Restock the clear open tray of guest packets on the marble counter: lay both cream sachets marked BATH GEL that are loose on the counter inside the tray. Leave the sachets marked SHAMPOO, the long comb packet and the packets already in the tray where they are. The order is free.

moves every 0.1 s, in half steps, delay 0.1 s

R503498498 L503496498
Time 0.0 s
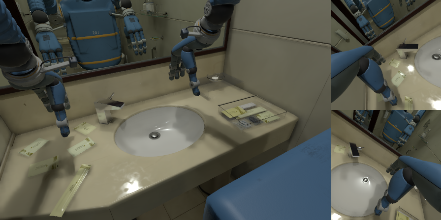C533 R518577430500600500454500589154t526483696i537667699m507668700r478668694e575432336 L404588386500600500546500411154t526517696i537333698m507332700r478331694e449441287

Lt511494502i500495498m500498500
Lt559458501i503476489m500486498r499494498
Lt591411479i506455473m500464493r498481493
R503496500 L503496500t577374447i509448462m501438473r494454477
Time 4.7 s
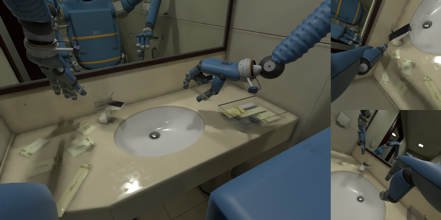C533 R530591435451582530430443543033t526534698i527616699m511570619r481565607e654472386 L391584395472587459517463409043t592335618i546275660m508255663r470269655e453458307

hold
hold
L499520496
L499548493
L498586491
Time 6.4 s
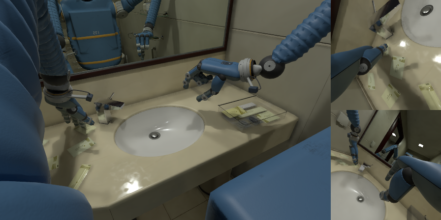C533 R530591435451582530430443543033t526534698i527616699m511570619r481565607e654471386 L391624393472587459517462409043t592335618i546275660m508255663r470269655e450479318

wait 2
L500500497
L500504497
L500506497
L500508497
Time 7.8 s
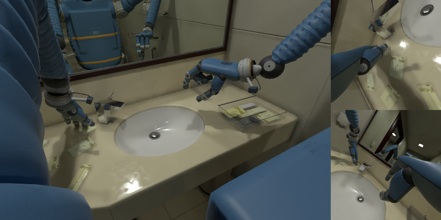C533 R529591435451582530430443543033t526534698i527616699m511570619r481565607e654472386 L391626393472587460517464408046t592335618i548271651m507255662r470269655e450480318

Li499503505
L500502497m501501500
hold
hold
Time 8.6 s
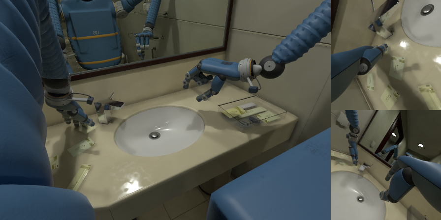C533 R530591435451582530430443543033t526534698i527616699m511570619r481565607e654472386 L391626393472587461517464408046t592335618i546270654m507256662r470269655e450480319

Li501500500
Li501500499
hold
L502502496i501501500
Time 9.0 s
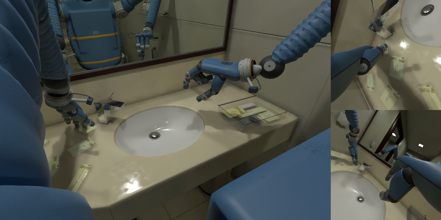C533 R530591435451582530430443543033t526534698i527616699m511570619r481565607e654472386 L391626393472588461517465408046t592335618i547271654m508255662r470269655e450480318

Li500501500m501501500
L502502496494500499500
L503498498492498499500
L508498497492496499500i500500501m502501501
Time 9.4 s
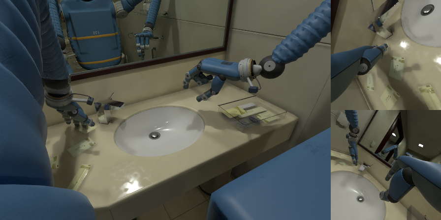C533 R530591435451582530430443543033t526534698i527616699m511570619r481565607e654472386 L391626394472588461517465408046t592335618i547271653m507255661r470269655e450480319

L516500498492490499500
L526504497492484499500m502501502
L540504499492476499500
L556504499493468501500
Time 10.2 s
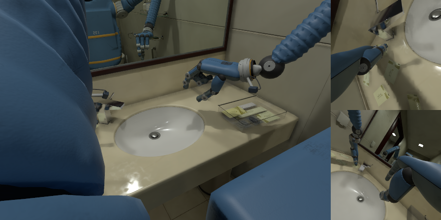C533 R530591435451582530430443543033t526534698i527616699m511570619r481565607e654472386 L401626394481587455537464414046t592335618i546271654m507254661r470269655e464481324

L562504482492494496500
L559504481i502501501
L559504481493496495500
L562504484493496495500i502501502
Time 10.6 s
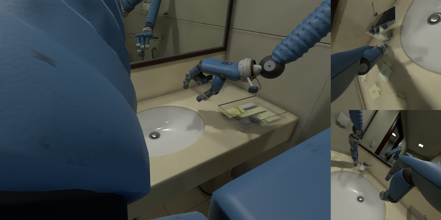C533 R530591435451582530430443543033t526534698i527616699m511570619r481565607e654471386 L411626392484587453543464417046t592335618i546270653m507255662r470269655e473479326

L562504484492494496500
L566504486492494496500m503502503
L567504488492492496500i502502502
L571504490493490495500
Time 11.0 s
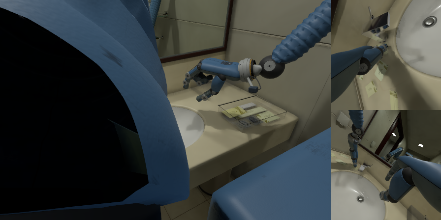C533 R530591435451582530430443543033t526534698i527616699m511570619r481565607e654471386 L419626391485587453546464419046t592335618i546270653m507255662r470269655e481478327

L572504491493490495500i503502502
L573504493493488495500i503502502
L579504496493484495500
L582504501493478495500
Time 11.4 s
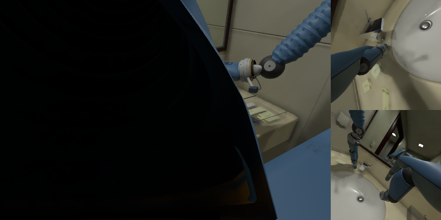C533 R530591435451582530430443543033t526534698i527616699m511570619r481565607e654471386 L430626390488587452552465422045t592335618i547271654m508256663r470269655e490477327

L580504508493472495500m502501501
L578504518493466495500
L575504525492464496500m501501501
L572506527492462496500i501502501
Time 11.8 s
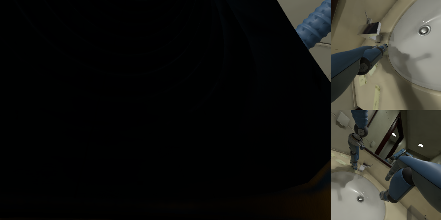C533 R530591435451582530430443543033t526534698i527616699m511570619r481565607e653471386 L441626391496587452563465431045t592335618i548271654m509255663r470269655e495477327

L567506526493462495500
L561506523495462494500m500501501
L558504518495462494500
L555506515495462494500i501501502
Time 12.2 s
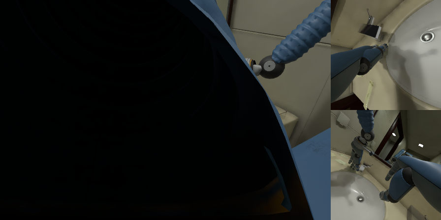C533 R530591435451582530430443543033t526534698i527616699m511570619r481565607e653471386 L450626396506587451577465447045t592335618i547271654m509255662r470269655e495482329

L551504510495460494500
L547506504495462494500
L539504492495466494500i500503504m499502503
L532504480495472494500m499502502
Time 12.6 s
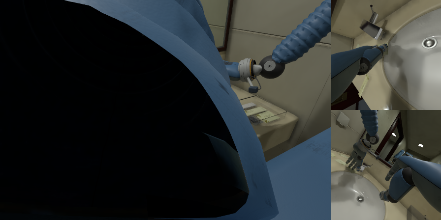C533 R530591435451582530430443543033t526534698i527616699m511570619r481565607e653471386 L458626399516587454586465464046t592335618i548270653m509255662r470269655e495486331

L530504466i499504505
L525504457497490492500
L521504453
L517504456
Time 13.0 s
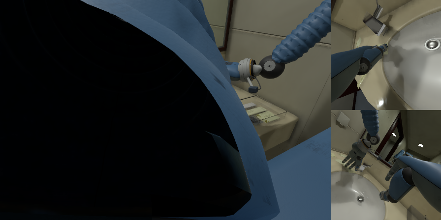C533 R530591435451582530430443543033t526534698i527616699m511570619r481565607e653471386 L461626396521588456590465474045t592335618i547270653m508256663r470269655e495484330

L514502466i501504504m500499499
L512502473
hold
hold
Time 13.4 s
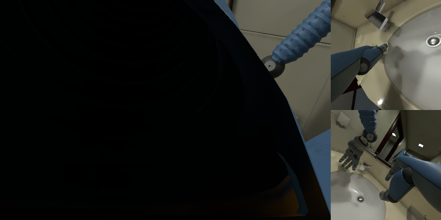C533 R530591435451582530430443543033t526534698i527616699m511570619r481565607e653471386 L463626391522588457590465475045t592335618i546271654m508256663r470269655e496480329

L507504492
Li501503504
hold
Li502503504
L505500493e458522508
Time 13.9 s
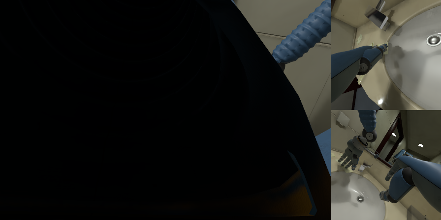C533 R530591435451582530430443543033t526534698i527616699m511570619r481565607e653471386 L463626390522588457590465475045t592335618i546272655m508256663r470269655e496480328

L504480492e443506502
R496498495 L497454490i502502502e417484489
R481504489500492503500 L473424475497506492500e391454472
R462514481501484504500 L447406458498514494500i499499499e370432452
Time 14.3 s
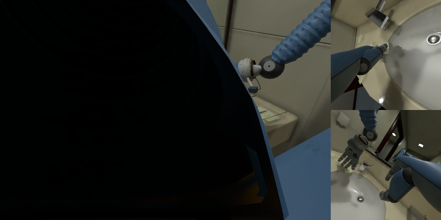C533 R529591435451582530430443543033t526534698i527616699m511570619r481565607e653471386 L463623389522587456590464475044t592335618i548274657m508256663r470269655e492478328

R435526470502472509500 L420408438498524494500i499498497e363426440
R415538463503462510500 L405420425499528493500e374428434
R400546457503456513500 L396432417498530494500i499499498e394434431
R396550455503454513500 L393438413498532494500e414438433
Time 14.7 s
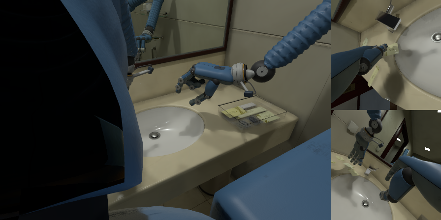C533 R519595430445580523426440531033t526534698i527616699m511570619r481565607e652479390 L451610381518587453586463464045t592335618i547272655m508256663r470269655e475464319

R393550455501452514500 L392440412496532495500e432442434
R392550453502452516500 L391440410498532497500e435446431
R388552451502452516500 L390440409498532497500
R385558451501454514500 L390442409499532498500
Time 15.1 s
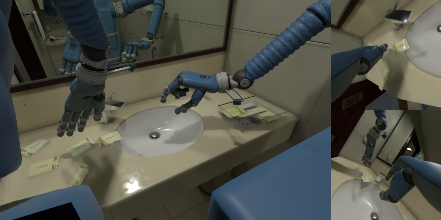C533 R502603424436576508425435511033t526534698i527616699m511570619r481565607e642493398 L434601368512586451577461450045t592335618i547272654m508256663r470269655e464452307

R380564452501458512500 L390440409499532498500
R382574453500464510500 L394442411497530500500e422466414
R384582459501474507500 L406448419497526500500e426476419
R392588466502484506500 L420456431497522500500e433486431
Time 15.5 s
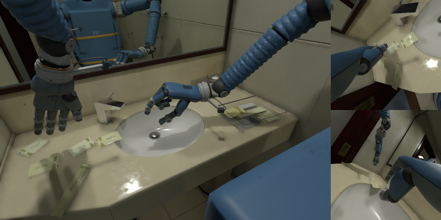C533 R484613417431572492428430494033t526534698i527616699m511570619r481565607e620504402 L417593355504586450566460437045t592335618i547272654m508256663r470269655e454443292

R405582473 L441468447497518500500
R421572481 L457476462497512500500
R443554486 L477484477
R463538491 L490490487
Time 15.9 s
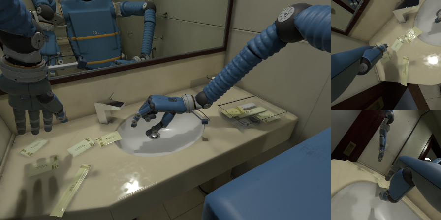C533 R469626413430571488430429489033t526534698i527616699m511570619r481565607e602519401 L406588347499586449560460431045t592335618i547272654m508256663r470269655e445439280

R479520496
R492508499
hold
hold
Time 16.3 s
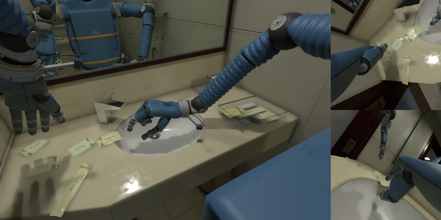C533 R465630412430571489430429490033t526534698i527616699m511570619r481565607e597525400 L405588346499586449559459431045t592335618i547272654m508256663r470269655e444439279

R502496499500500500500
hold
hold
hold
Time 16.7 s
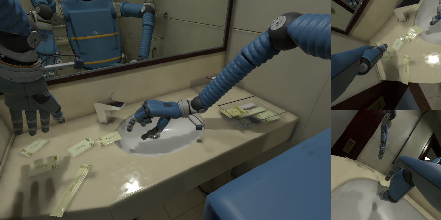C533 R464630412430571489430429490033t526534698i527616699m511570619r481565607e597525400 L405588346499586449559459431045t592335618i547272654m508256663r470269655e444439279

hold
hold
R504498499 L504496499
R507498502 L506494501
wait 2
L503496500
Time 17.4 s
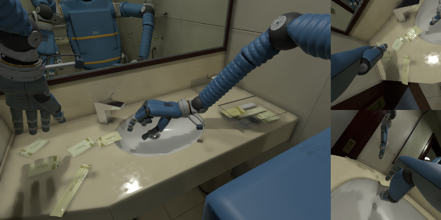C533 R465630413430571489430429490033t526534698i527616699m511570619r481565607e597525400 L406587346499586449559459431045t592335618i547272654m508256663r470269655e445439279

hold
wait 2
R485502494
R465510492
R442518487
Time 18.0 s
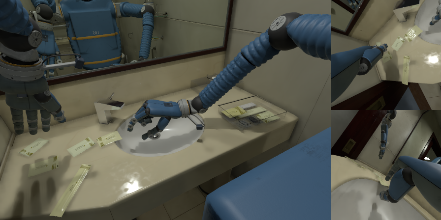C533 R464631413430571489430429490033t526534698i527616699m511570619r481565607e597525400 L406587346499586448559459431045t592335618i547272654m508256663r470269655e445439279

R428524486
R420526486e432558472
R418522486e431562471
R415516486
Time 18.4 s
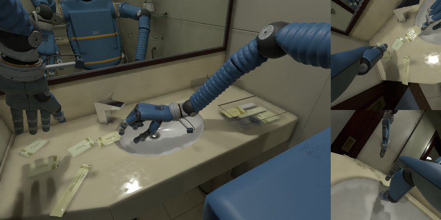C533 R453635411430571488430429489033t526534698i527616699m511570619r481565607e588530398 L406588346499586449559459431045t592335618i547272654m508256663r470269655e445439279

R416508484
R424502484
R436496487
R451494490
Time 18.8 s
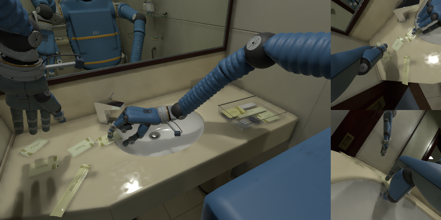C533 R440637409430571488430429489033t526534698i527616699m511570619r481565607e578537393 L406587346499586449559459431045t592335618i547272654m508256663r470269655e445439279

R467494493
R482494496
hold
hold
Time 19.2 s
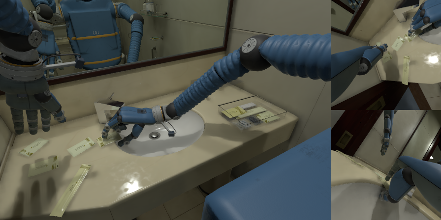C533 R435636409431571489429430489036t526531698i527616699m511570619r481565607e573538391 L406587346499586449559459431045t592335618i547272654m508256663r470269655e445439279

Rt501505499
Rt501506499 L502496499
R498500494t501507499
R498498494t500509500i500497501
R498496494t500508500
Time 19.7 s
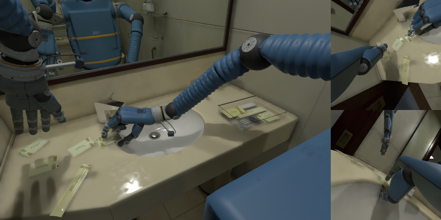C533 R435636409431572489429430489037t526530698i527616699m511570619r481565607e573537391 L406587346499586448559459431045t592335618i547272654m508256663r470269655e445439279

R498494494i501495500
R499490496t501509500i501493500
R503488498i501493500
R507484499t501510499i500494500
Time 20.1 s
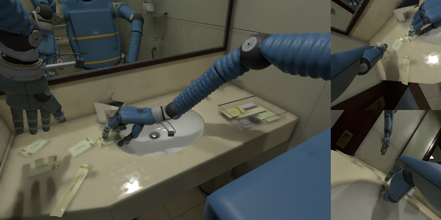C533 R435636408431572489429431489034t525530699i528611700m511570619r481565607e573537391 L406587346499586449559459431045t592335618i547272654m508256663r470269655e445439279

R511484501t501511499i500494500 L503496498
R515484503i500494500
R520486502t501507500i501494500
R521488504t501506500i501493500
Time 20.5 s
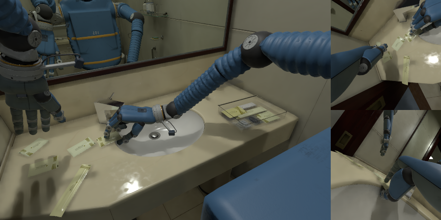C533 R436635409431571489430430489022t526539698i528603700m511570619r481565607e574535392 L406587346499586449559459431045t592335618i547272654m508256663r470269655e445439279

R522490505t500505500i501494500
R518492506t500506500i501494500 L503496498
Rt500506500i501494500
R507496499t500506500i501494500
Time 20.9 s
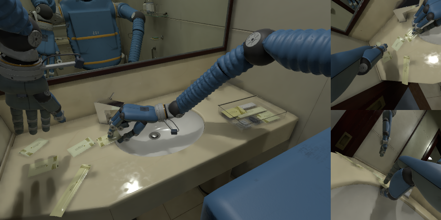C533 R438633410430571490430429490011t527546698i529595700m511570619r481565607e577534393 L406587346499586449559459431045t592335618i547272654m508256663r470269655e445439279

Rt499506500i500494500
Rt499506500i500494500
R504496499t500506500i501494500 L503496500
Rt500507500i501493499
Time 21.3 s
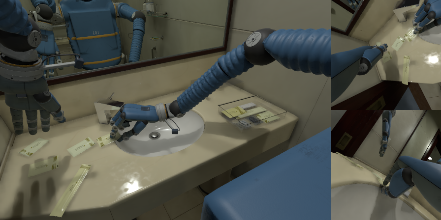C533 R439633410430571489430429490000t526553699i530588701m511570619r481565607e577534393 L406587346499586449559459431045t592335618i547272654m508256663r470269655e445439279

Rt500507500
Rt500507499
Rt500508499i500497499
Rt501509497i501491497m500500499r500500498
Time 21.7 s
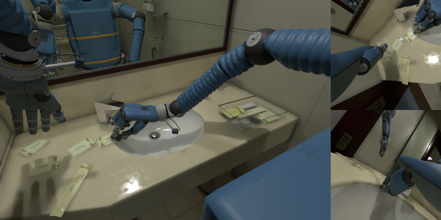C533 R439633410430570489430429490000t526558699i530585701m511570619r481565607e577534393 L406587346499586449559459431045t592335618i547272654m508256663r470269655e445439279

Rt502515495i502485495m500500495r500500495
Rt503522493i504480493m500499495
Rm500500495r500500495
Rm500500495r500500495
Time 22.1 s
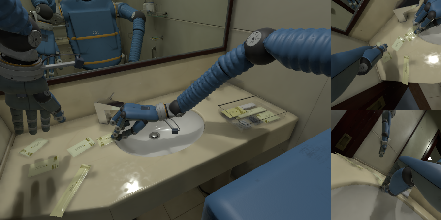C533 R439632410430570489430429490000t525557699i531583700m511569615r481565603e577534393 L406587346499586449559459431045t592335618i547272654m508256663r470269655e445439279

R505506496m500500495r500501495
Rm500500495r500501496
Rm500500495r500501496
Ri501483494m500500495r500501496
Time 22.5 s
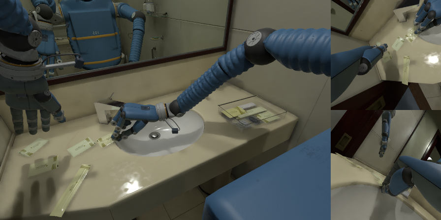C533 R439632410430570489431429490000t525555700i533581700m511569609r481566597e577534393 L406587346499586449559459431045t592335618i547272654m508256663r470269655e445439279

Rm500501496r500501496
R505496496m500501497r500501497
R503484498m500502498r500502498e499504498
R505464496m500502498r500502498
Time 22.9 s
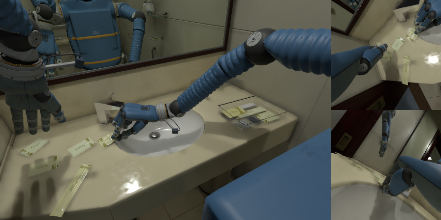C533 R439633410430570489430429490000t523555700i531580699m511570603r481567592e577534393 L406587346499586449559459431045t592335618i547272654m508256663r470269655e445439279

R504440499t506527492
R511416501
R520398502
R531386504e531416514
